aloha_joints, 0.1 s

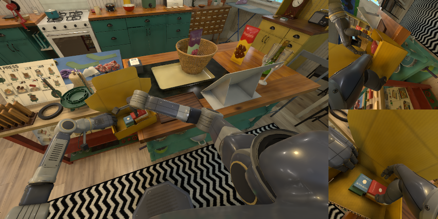R joints 13 55 -71 83 22 -72 48, 567 27 91, 7 2 -100, 97 25 7, 58, tips 15 10 125, 24 83 126, 6 83 126, -10 40 65, -22 39 59. L joints 55 40 -70 76 82 -61 -92, 550 171 23, 43 -13 -90, -8 98 -18, 3, tips 11 -37 121, 20 -56 124, 4 -55 126, -13 -55 121, -29 -56 110. Torso joints 637. Base. Head -17 51. Camera 107 -21 637, 60 -18 -78, -29 -96 0
[0.968, 0.706, -1.221, 1.334, 1.424, -1.062, -1.610, 0.04, 0.011, -0.037, 0.121, 0.020, -0.056, 0.124, 0.004, -0.055, 0.126, -0.013, -0.055, 0.121, -0.029, -0.056, 0.110, 0.224, 0.951, -1.241, 1.441, 0.385, -1.249, 0.830, 0.61, 0.015, 0.010, 0.125, 0.024, 0.083, 0.126, 0.006, 0.083, 0.126, -0.010, 0.040, 0.065, -0.022, 0.039, 0.059, 0.637, 0.000, 0.000, 0.000, -0.293, 0.896]

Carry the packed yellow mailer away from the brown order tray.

[0.970, 0.704, -1.220, 1.335, 1.425, -1.061, -1.611, 0.00, 0.012, -0.059, 0.111, 0.020, -0.042, 0.118, 0.005, -0.048, 0.123, -0.012, -0.051, 0.120, -0.028, -0.054, 0.109, 0.269, 0.979, -1.241, 1.485, 0.444, -1.234, 0.734, 0.61, 0.015, 0.010, 0.125, 0.024, 0.083, 0.126, 0.006, 0.082, 0.126, -0.010, 0.040, 0.066, -0.021, 0.039, 0.059, 0.637, 0.000, 0.000, 0.000, -0.293, 0.895]
